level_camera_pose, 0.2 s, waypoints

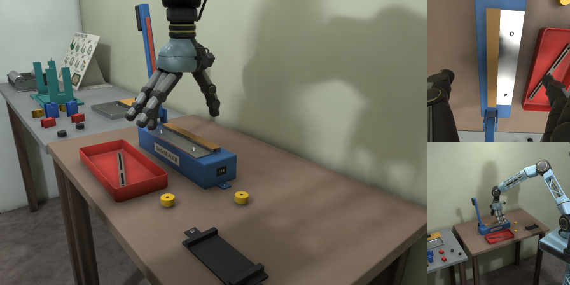R -67 225 767, 1 100 0, -80 1 -60, 152, tips 0 -89 176, 30 124 157, 0 87 179, -30 124 158. Camera 355, 0 36 93, 100 -1 0
R483556442501600500420501440152t500500500i500500500m500500500r500500500

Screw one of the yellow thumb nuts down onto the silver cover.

R487556436500600500416500445135t500510499i500501500m500490499r500501499
